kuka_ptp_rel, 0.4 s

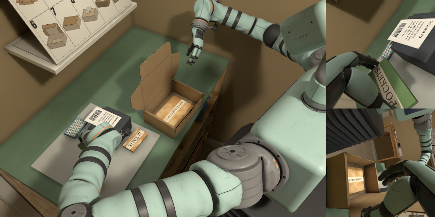R joints 58 46 -36 72 -102 115 31, 509 -169 998, 16 42 -89, -73 66 18, 57, tips 13 5 104, 18 74 105, 3 74 105. L joints 64 89 -81 121 56 -55 92, 466 339 933, 2 0 -100, -100 -7 -2, 81, tips 13 14 101, 18 -94 102, 4 -94 104. Torso joints 281. Base. Camera 4 512 1695, 43 -46 -77, -70 -71 3

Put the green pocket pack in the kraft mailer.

R: PTP_REL {A1 0.19, A2 -0.13, A3 -0.18, A4 -0.50, A5 -0.02, A6 0.12, A7 -0.31}
R: GRIP(57.4)
L: PTP_REL {A1 -0.90, A2 -3.94, A3 1.54, A4 13.85, A5 -0.67, A6 -19.37, A7 19.53}
L: SET_thumb({thumb_x 1.1, thumb_y 0.8, thumb_z 0.2})
L: SET_middle({middle_x -0.3, middle_y 1.1, middle_z -0.4})
